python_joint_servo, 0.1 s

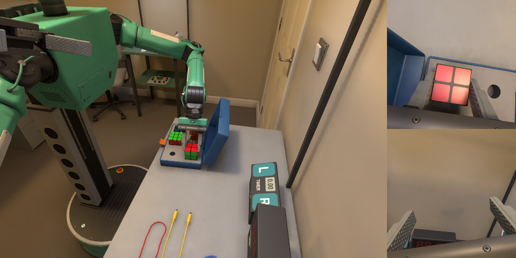R joints 31 60 33 142 -124 90 10, 439 -441 582, 100 -6 -7, -3 -93 36, 110. L joints 68 27 -90 104 -107 53 -9, 518 -56 75, 5 -53 -85, -100 -9 0, 49. Torso joints 650. Base. Camera 680 -664 660, -19 77 -61, 97 23 -1
right.servo_j([0.546, 1.046, 0.569, 2.478, -2.158, 1.572, 0.178])
right.gripper.move(0.110)
left.servo_j([1.180, 0.465, -1.566, 1.808, -1.872, 0.933, -0.151])
left.gripper.move(0.049)
torso.move(0.650)
base.move(0.000, 0.000, 0.000)

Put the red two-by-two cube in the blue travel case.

left.servo_j([1.172, 0.463, -1.570, 1.801, -1.880, 0.925, -0.155])
left.gripper.move(0.045)
